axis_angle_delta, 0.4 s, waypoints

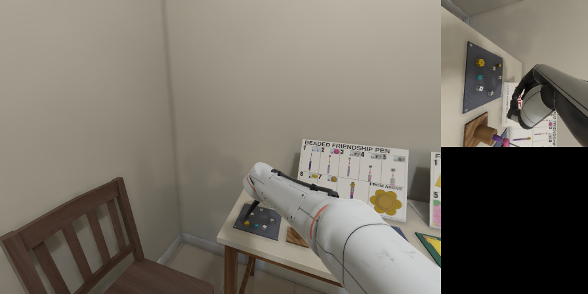R 670 -6 93, 28 -64 -72, 91 41 0, 0, tips 25 56 155, 26 76 157, 9 61 104, -14 57 94, -30 56 85. Base. Camera 34 164 540, 94 8 -32, 8 -100 0

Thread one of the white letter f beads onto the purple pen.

position: 0.1 0.1 -1.1; rotation: -0.01 0.04 -1.00 2.0; gripper: 0.1; thumb: -0.1 -0.6 0.0; index: -0.1 0.6 -0.1; middle: 0.0 0.0 0.1; ring: 0.0 0.0 0.0; little: 0.0 0.0 0.0
base: 0.1 -0.1 0.0
